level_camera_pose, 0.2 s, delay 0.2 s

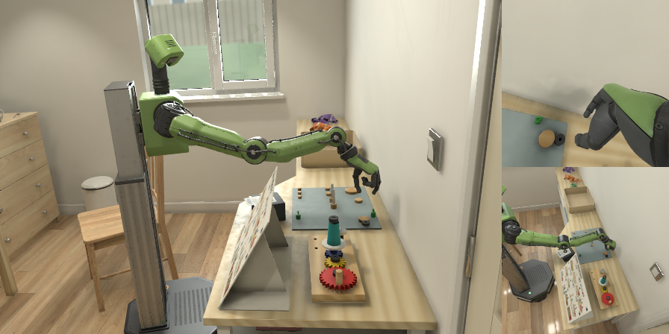R 370 589 1390, 0 100 0, 91 0 -41, 21, tips 15 21 124, 15 72 125, 6 44 74, -10 40 66. Base. Camera 737, -2 32 95, 100 6 0
R593647598500600500591500459021t500500500i500500500m500500500r500500500 B500500500

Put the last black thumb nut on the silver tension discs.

R592658598500600500591500459021m500500499r500500499
